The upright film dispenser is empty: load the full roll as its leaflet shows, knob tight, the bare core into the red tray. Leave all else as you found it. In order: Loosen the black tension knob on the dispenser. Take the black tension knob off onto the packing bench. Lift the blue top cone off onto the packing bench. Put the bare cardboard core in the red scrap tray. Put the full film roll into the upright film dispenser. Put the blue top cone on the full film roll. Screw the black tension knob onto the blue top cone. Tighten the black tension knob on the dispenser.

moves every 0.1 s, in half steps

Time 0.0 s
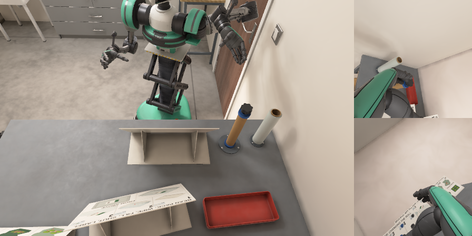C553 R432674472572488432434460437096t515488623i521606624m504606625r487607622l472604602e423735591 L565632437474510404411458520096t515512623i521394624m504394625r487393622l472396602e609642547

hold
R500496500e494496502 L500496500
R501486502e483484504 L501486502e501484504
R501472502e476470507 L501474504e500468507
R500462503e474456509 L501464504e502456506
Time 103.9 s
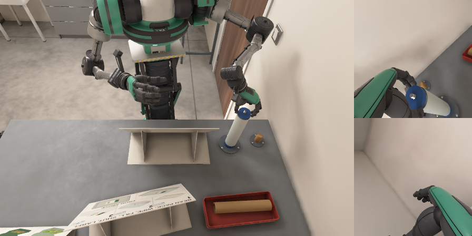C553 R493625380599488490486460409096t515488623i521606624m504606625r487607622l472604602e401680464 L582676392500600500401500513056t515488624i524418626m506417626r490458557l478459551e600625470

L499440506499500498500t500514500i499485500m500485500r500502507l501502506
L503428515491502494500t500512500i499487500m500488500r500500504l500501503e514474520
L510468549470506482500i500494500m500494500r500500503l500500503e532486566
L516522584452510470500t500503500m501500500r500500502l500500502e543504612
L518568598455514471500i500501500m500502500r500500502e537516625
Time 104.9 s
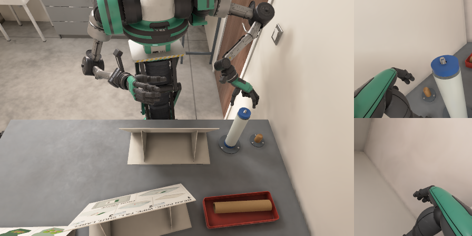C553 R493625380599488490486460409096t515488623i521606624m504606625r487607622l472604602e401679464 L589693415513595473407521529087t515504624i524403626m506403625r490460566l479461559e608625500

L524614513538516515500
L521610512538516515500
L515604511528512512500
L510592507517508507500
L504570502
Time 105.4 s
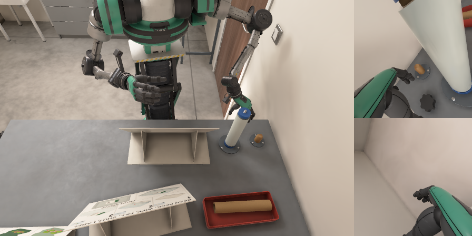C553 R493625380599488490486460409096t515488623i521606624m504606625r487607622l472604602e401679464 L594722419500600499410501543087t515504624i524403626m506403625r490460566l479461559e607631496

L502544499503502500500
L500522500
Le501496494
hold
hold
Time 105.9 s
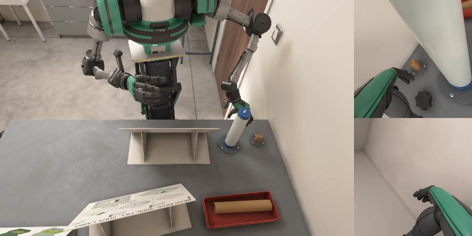C553 R493625380599488490486460409096t515488623i521606624m504606625r487607622l472604602e401680464 L594728419500600500410500544087t515504624i524403626m506403625r490460566l479461559e606633493

L501512502t500496500i500502500m500503500
L504528502t500491500i500508500m500508500
L504544502t500488500i500511500m500512500
L504552502t500494500i500511500m500511500
L504546502t501488500i500504500m500505499r500500499l500500499
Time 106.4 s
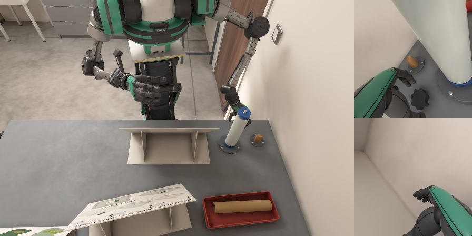C553 R493625380599488490486460409096t515488623i521606624m504606625r487607622l472604602e401680464 L594736420500600501410500544065t515493624i524414626m506414625r490460566l479461559e604636491

L501532502t500498500m500501500r501500500l500501500
L498518501t500493500i500504500m500504500r500500499
Lt501480497i499513499m500512498r500500498l500500498
Lt500501500i500501500m501500500r500500501l500499500
Ll500500501
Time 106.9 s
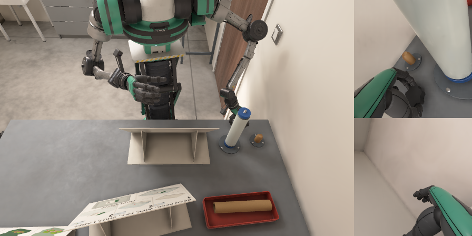C553 R493625380599488490486460409096t515488623i521606624m504606625r487607622l472604602e401680464 L595741420500600500410500544043t516480624i523422625m506422624r490460565l479461558e603639490

Lt499512501i501494500m500494501
Lt500505500i500498500
Lt500494500i500505500m500505500
Lt500487500i500511500m500511500
Lt500488500i500512500m500512500
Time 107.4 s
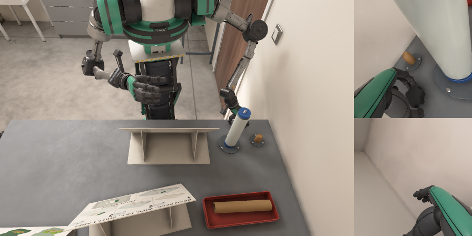C553 R493625380599488490486460409096t515488623i521606624m504606625r487607622l472604602e401680464 L595741420500600500410500544047t515484625i524422626m506422625r490460566l478461560e603639490

Lt500489500i500512500m500512500
Lt500496499i500502499m500502499
Lt502477494i499509497m500508496r500500497l500499498
L500500500t504460486i498516495m499516493l501500497
Lt505455481i497522494m499521492r500500497l501499497
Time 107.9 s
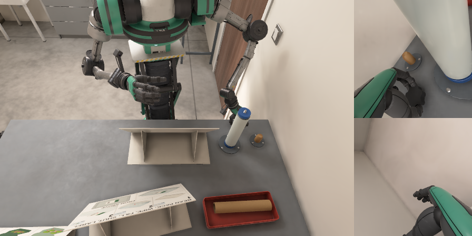C553 R493625380599488490486460409096t515488623i521606624m504606625r487607622l472604602e401680464 L595741420500600500410500544038t515479624i524426625m506426625r491460564l479461558e603639490

L500494500t505457482r500500497l501499497
L500480500t505456481i497525493m500524491
L500460500498498501500r500500497l500500498
L503432500497496500500r499500497l500500498
L506412501492488499500
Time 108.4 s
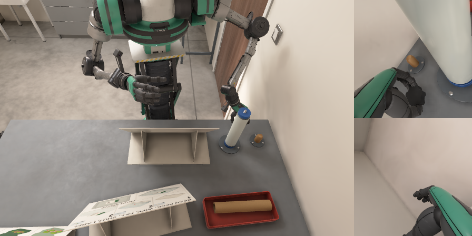C553 R493625380599488490486460409096t515488623i521606624m504606625r487607622l472604602e401680464 L595733420500600499409501542038t515479624i525427625m507426625r490460560l479460554e605635493

L508400501485476496500r500499497l500499498e515458528
L514392502478466496500
L518388502472456495500
L521390502468448493500r500499499l500499499
L521388502465446493500
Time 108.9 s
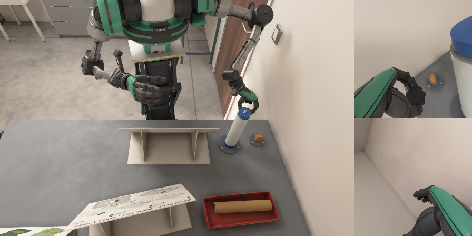C553 R493625380599488490486460409096t515488623i521606624m504606625r487607622l472604602e400679464 L599705420508597479401510510038t515479624i525427625m507426625r490459557l479459552e608626501

L518388497469444495500
L509388489473440497500r499499499l500500499
L498398480481442501500
L490422475491452504500e495498445
L486444473497464507500e492494440
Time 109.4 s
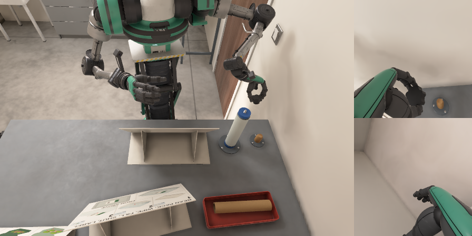C553 R493625380599488490486460409096t515488623i521606624m504606625r487607622l472604602e400679464 L601678416523592468409509460038t515479624i525427625m507426625r490458556l478458551e608624494

L484454474500468507500e493476441
L481456474501468509500e491444435
Re502500499 L472450464507462517500e479410415
L459444448515454524500e459402397
L449442438520452528500e439408389
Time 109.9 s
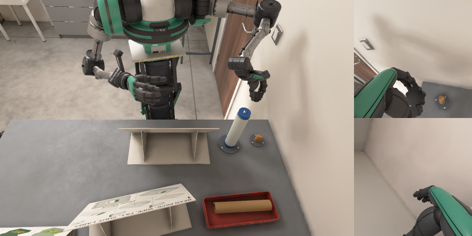C553 R493625380599488490486460409096t515488623i521606624m504606625r487607622l472604602e401679464 L595666408520596480427501432038t515479624i525427625m507426625r490458556l478458551e603608474

L440452432524454534500e425426394
L444466439522464534500e425448411
L460478457516476526500e440466440
L478488479508486514500e464482467
hold
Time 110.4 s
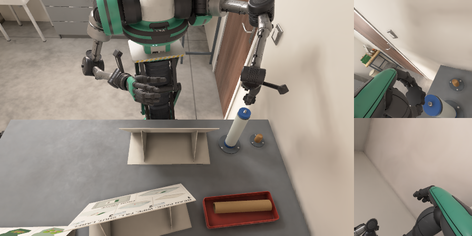C553 R493625379599488490486460409096t515488623i521606624m504606625r487607622l472604602e401680464 L582658395501600500449500414038t515479624i525427625m507426625r490458556l478458551e586595454

L500498500501500502500
hold
hold
hold
L501510492e491496494
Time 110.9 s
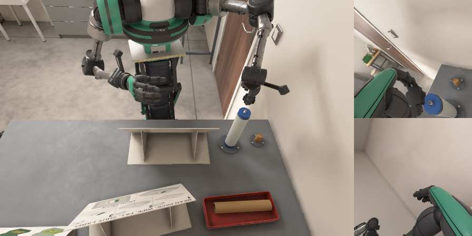C553 R493625380599488490486460409096t515488623i521606624m504606625r487607622l472604602e401679464 L582658395500600500449500414038t515479624i525427625m507426625r490458556l478458551e586595454

L501520484e481496484
L501528484e484504484
L501532492e493512490
L500530497t506456480r500499500e498514494
L500526500e499508498
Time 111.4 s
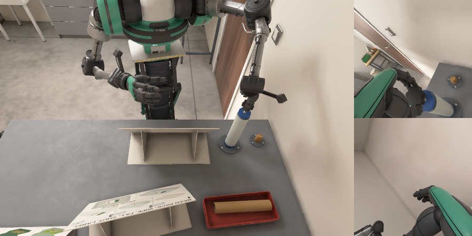C553 R493625379599488490486460409096t515488623i521606624m504606625r487607622l472604602e401680464 L582665393500600501449501414038t515479624i525427625m507426625r490457556l478458551e583597450

L500518500e500506500
L500514500
L500512500
L500512500
hold
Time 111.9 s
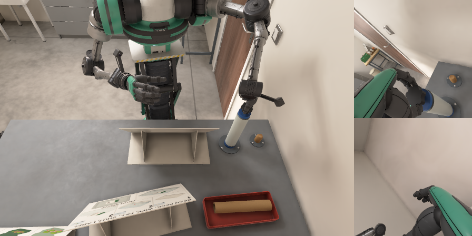C553 R493625380599488490486460409096t515488623i521606624m504606625r487607622l472604602e401680464 L582669393500600500450500414037t516479624i525427625m507426625r490457556l478458551e583599450

hold
hold
L500506500500548500500
L502508499500596500500
L502508499500616500500e536466548
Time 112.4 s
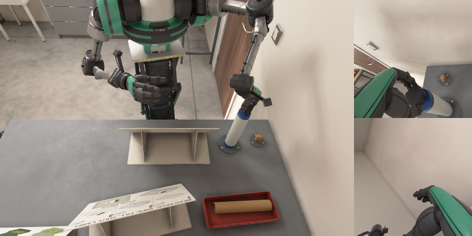C553 R493625380599488490486460409096t515488623i521606624m504606625r487607622l472604602e401680464 L582669393501600500418500443037t516479624i525427625m507426625r490457556l478458551e586596453

L502508499501618502500e541468557
L503510498501620502500e555494571
L502510496501620502500e567526585
L502510496500620500500e565534596
L502510496500620500500e556538600
